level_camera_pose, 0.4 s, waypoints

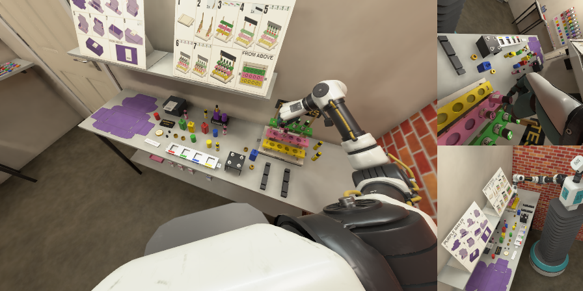R 305 511 478, 9 96 28, -99 10 -2, 5, tips 16 33 125, 16 62 125, 7 45 63, -10 43 56, -22 42 51. Base. Head -14 55. Camera 711, 0 82 57, 100 0 0
R576628369509596528401510498005t500500500i500500500m500500500r500500500l500500500 B500500500 E500500

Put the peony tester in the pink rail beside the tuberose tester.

R576632375481588543410501457000t501509498i500492498l501499500
